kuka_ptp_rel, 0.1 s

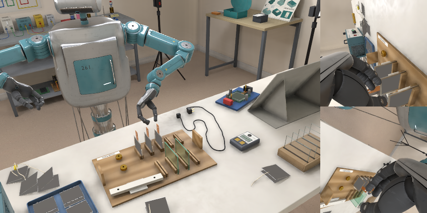R joints 74 75 -59 104 125 -63 -142, 494 -281 271, 80 42 -43, -59 70 -41, 22, tips 15 29 125, 24 65 125, 6 66 125. L joints 62 55 -76 115 29 -32 -19, 540 164 112, 79 9 -60, -13 99 -2, 22, tips 15 -28 124, 24 -65 125, 6 -66 125. Torso joints 389. Base. Camera 1555 -124 785, -82 27 -50, 34 94 -6

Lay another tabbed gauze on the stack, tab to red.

L: PTP_REL {A1 0.17, A2 -0.19, A3 -0.19, A4 -0.17, A5 -0.07, A6 0.09, A7 -0.40}
L: GRIP(22.3)
